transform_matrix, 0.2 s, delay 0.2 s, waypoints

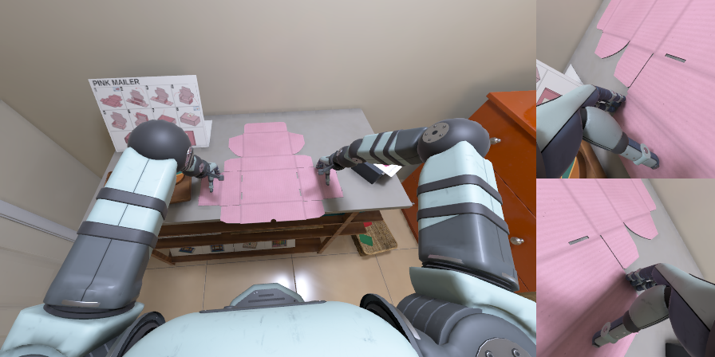R 581 -266 820, -16 -1 -99, 98 13 -16, 81, tips 13 -10 103, 18 90 104, 3 92 105, -11 90 102. L 582 181 820, -15 1 -99, -98 13 15, 81, tips 13 10 103, 18 -89 104, 3 -92 105, -11 -90 102. Base. Head -4 56. Camera 126 -6 1493, 56 -4 -83, -7 -100 0
right matrix: -0.134 0.978 -0.156 0.581 0.991 0.134 -0.014 -0.266 0.008 -0.157 -0.988 0.820; gripper: 0.081; thumb: 0.013 -0.010 0.103; index: 0.018 0.090 0.104; middle: 0.003 0.092 0.105; ring: -0.011 0.090 0.102
left matrix: -0.131 -0.979 -0.154 0.582 -0.991 0.130 0.012 0.181 0.008 0.154 -0.988 0.820; gripper: 0.081; thumb: 0.013 0.010 0.103; index: 0.018 -0.089 0.104; middle: 0.003 -0.092 0.105; ring: -0.011 -0.090 0.102
base: 0.000 0.000 0.000
head: -0.070 0.976

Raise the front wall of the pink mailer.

right matrix: -0.135 0.976 -0.172 0.532 0.991 0.135 -0.015 -0.266 0.008 -0.172 -0.985 0.818; index: 0.018 0.089 0.104; middle: 0.004 0.086 0.106
left matrix: -0.128 -0.978 -0.167 0.533 -0.992 0.128 0.011 0.180 0.010 0.168 -0.986 0.817; middle: 0.003 -0.086 0.106
base: 0.000 0.001 0.000
